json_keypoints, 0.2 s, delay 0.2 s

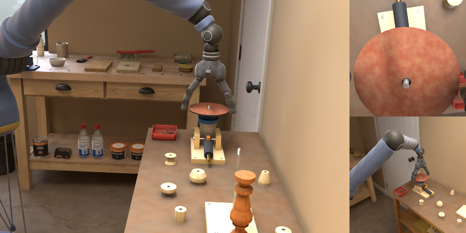R 485 -890 1037, 1 -1 -100, -41 91 -1, 152, tips 0 -93 177, 15 90 178, -15 90 179. Base. Camera -795 -1697 1504, 76 57 -32, 61 -79 4
{"arm": {"points": [484.4, -889.2, 1156.6, 520.9, -968.7, 1037.5, 449.9, -811.7, 1035.6], "thumb": [0.0, -92.5, 176.7], "index": [15.2, 89.8, 178.4], "middle": [-15.2, 89.8, 178.5]}, "base": [0.0, 0.0, 0.000]}

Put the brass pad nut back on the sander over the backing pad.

{"arm": {"points": [480.9, -853.0, 1195.2, 534.1, -941.8, 1089.9, 449.9, -793.9, 1063.5], "thumb": [0.0, -92.1, 176.5], "index": [15.2, 90.7, 178.0], "middle": [-15.2, 90.7, 178.1]}, "base": [0.1, 0.0, 0.000]}
